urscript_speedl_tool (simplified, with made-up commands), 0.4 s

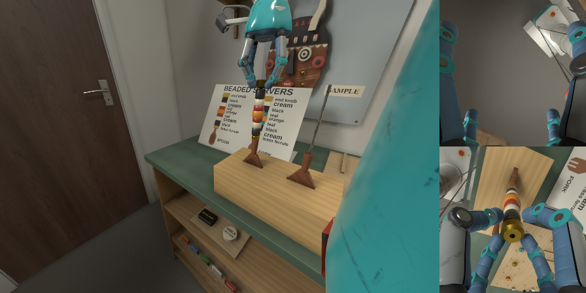R 88 13 338, 1 100 0, 90 -1 43, 30, tips 0 -22 122, 22 0 123, 0 22 123, -22 0 123. L -390 -170 37, 0 100 0, 66 0 75, 126, tips 0 73 123, 73 0 123, 0 -73 123, -73 0 123. Base. Head -49 26. Camera 1104, 0 44 90, 100 0 0

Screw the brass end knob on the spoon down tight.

right: speedl(in_tool([0.000, -0.001, 0.002, 0.02, -0.01, -2.09]), a=5)
right: rq_move(195)
right: set_thumb([0.000, 0.000, 0.000])
right: set_index([0.000, 0.000, 0.000])
right: set_middle([0.000, 0.000, 0.000])
right: set_ring([0.000, 0.000, 0.000])
left: speedl(in_tool([0.000, 0.000, 0.000, 0.00, 0.00, 0.00]), a=5)
left: rq_move(0)
left: set_thumb([0.000, 0.000, 0.000])
left: set_index([0.000, 0.000, 0.000])
left: set_middle([0.000, 0.000, 0.000])
left: set_ring([0.000, 0.000, 0.000])
set_base([0.000, 0.000, 0.000])
set_head([0.00, 0.00])
